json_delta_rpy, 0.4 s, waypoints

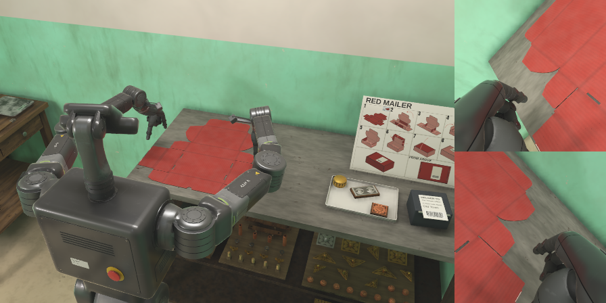R 694 -191 955, -12 -1 -99, 98 16 -12, 72, tips 15 -12 123, 16 105 124, 6 44 75, -10 40 66, -22 39 60. L 695 249 955, -12 2 -99, -98 18 12, 72, tips 15 12 123, 16 -106 124, 6 -44 74, -10 -40 66, -21 -39 60. Base. Camera -594 -537 1944, 75 28 -60, 33 -94 -3

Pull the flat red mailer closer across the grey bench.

{"right": {"position": {"x": 8.5, "y": 0.2, "z": -48.8}, "rotation": {"roll": -0.1, "pitch": -0.1, "yaw": 0.0}, "thumb": {"thumb_x": -0.2, "thumb_y": 0.3, "thumb_z": 0.1}, "index": {"index_x": 0.2, "index_y": 0.1, "index_z": 0.4}, "middle": {"middle_x": -0.8, "middle_y": -0.1, "middle_z": 0.4}, "ring": {"ring_x": -0.7, "ring_y": 0.0, "ring_z": 0.1}, "little": {"little_x": 0.0, "little_y": 0.0, "little_z": 0.2}}, "left": {"position": {"x": 8.4, "y": 0.2, "z": -48.3}, "grip": 0.74, "thumb": {"thumb_x": -0.1, "thumb_y": -0.3, "thumb_z": 0.1}, "index": {"index_x": 0.2, "index_y": -0.1, "index_z": 0.4}, "middle": {"middle_x": 0.1, "middle_y": -0.1, "middle_z": 0.8}, "ring": {"ring_x": 0.5, "ring_y": -0.6, "ring_z": 0.1}, "little": {"little_x": 0.0, "little_y": 0.0, "little_z": 0.2}}, "base": {"forward": 0.0, "left": 0.1, "turn_left": 0.0}}
